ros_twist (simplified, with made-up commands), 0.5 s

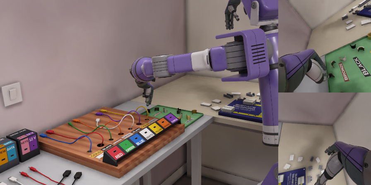R 562 -369 437, -44 18 -88, 83 -29 -47, 96, tips 15 -12 123, 21 106 124, 4 106 125, -13 107 122. L 652 166 60, -2 4 -100, -56 83 4, 4, tips 15 -33 124, 15 -61 125, 6 -44 74, -10 -40 66. Base. Camera -763 1141 645, 80 -52 -29, -55 -83 -5

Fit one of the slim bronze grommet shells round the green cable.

right_twist: {linear: {x: 0.000, y: 0.000, z: 0.000}, angular: {x: 0.00, y: 0.00, z: 0.00}}
right_gripper: {position: 0.096}
right_thumb: {thumb_x: 0.000, thumb_y: 0.000, thumb_z: 0.000}
right_index: {index_x: 0.000, index_y: 0.000, index_z: 0.000}
right_middle: {middle_x: 0.000, middle_y: 0.000, middle_z: 0.000}
right_ring: {ring_x: 0.000, ring_y: 0.000, ring_z: 0.000}
left_twist: {linear: {x: 0.002, y: -0.002, z: -0.009}, angular: {x: 0.01, y: 0.00, z: -0.01}}
left_gripper: {position: 0.005}
left_thumb: {thumb_x: 0.000, thumb_y: 0.000, thumb_z: 0.000}
left_index: {index_x: 0.000, index_y: 0.000, index_z: 0.000}
left_middle: {middle_x: 0.000, middle_y: 0.000, middle_z: 0.000}
left_ring: {ring_x: 0.000, ring_y: 0.000, ring_z: 0.000}
cmd_vel: {linear: {x: 0.000, y: 0.000}, angular: {z: 0.000}}
